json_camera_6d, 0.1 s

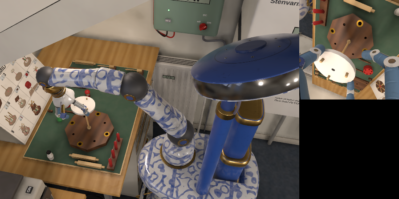R -321 46 1326, 19 51 84, -92 -20 33, 93, tips 0 -63 146, 33 19 145, -52 35 147. Base. Camera 2062, 0 -64 -77
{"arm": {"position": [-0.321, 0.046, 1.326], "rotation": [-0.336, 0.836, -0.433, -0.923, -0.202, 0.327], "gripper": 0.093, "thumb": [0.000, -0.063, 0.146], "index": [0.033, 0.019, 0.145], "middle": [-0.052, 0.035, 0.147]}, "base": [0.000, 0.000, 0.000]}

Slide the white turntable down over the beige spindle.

{"arm": {"position": [-0.321, 0.046, 1.326], "rotation": [-0.336, 0.836, -0.433, -0.923, -0.202, 0.327], "gripper": 0.081, "thumb": [0.000, -0.056, 0.146], "index": [0.041, 0.023, 0.146], "middle": [-0.049, 0.024, 0.147]}, "base": [0.000, 0.000, 0.000]}
